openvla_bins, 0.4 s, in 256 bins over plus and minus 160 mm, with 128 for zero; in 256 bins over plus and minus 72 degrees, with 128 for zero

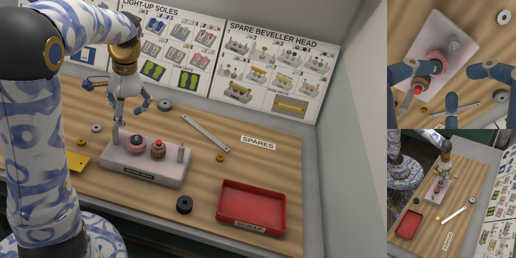R -186 -36 835, -14 73 67, 12 -66 74, 45, tips 0 -34 138, 25 15 132, -25 15 132. Base. Camera 721, 13 -73 -67

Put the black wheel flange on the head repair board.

145 143 124 127 136 135 79 128 131 125 128 129 129 128 127 129 128 128 128
